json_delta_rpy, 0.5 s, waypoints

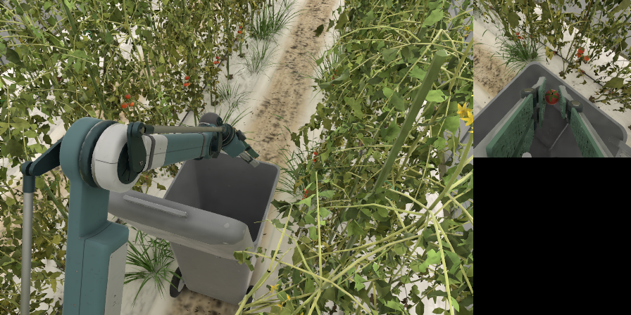R 981 -120 1036, 33 -45 -83, -79 -62 2, 25. Camera 44 -341 2098, 65 20 -74, 31 -95 1

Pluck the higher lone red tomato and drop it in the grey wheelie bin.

{"arm": {"position": {"x": -45.6, "y": 83.0, "z": -89.1}, "rotation": {"roll": 5.7, "pitch": 3.5, "yaw": 6.9}, "grip": 0.14}}
